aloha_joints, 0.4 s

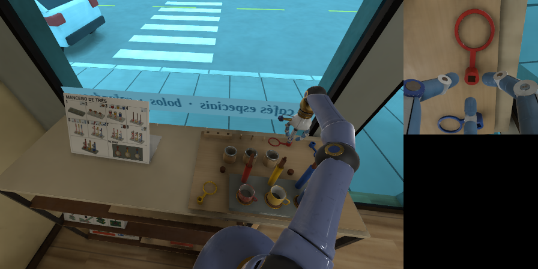R joints -143 -73 -118 39 -58 87 31, 665 -218 68, 1 -1 -100, 83 -56 1, 37, tips 0 -27 146, 23 13 146, -23 13 146. Torso joints 573. Base. Camera 21 161 699, 69 9 -72, 12 -99 0
[-2.500, -1.273, -2.051, 0.678, -1.020, 1.515, 0.544, 0.26, 0.000, -0.027, 0.146, 0.023, 0.013, 0.146, -0.023, 0.013, 0.146, 0.573, 0.000, 0.000, 0.000]

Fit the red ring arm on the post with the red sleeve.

[-2.495, -1.275, -2.053, 0.693, -1.025, 1.498, 0.551, 0.26, 0.000, -0.027, 0.146, 0.022, 0.012, 0.146, -0.023, 0.013, 0.146, 0.573, 0.000, 0.000, 0.000]
